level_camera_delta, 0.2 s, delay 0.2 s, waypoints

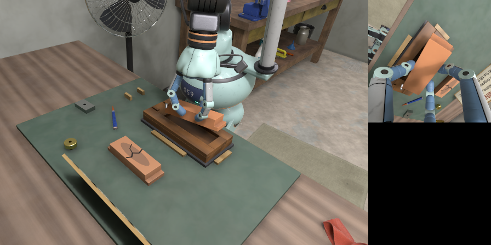R 49 364 518, -2 99 -17, -54 -15 -82, 45, tips 0 -41 147, 21 14 145, -21 14 145. Base. Camera 468, 5 61 79, 100 -7 0

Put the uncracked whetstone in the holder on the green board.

R492511508526517493485t500528491i493480493m506481493 B500500500
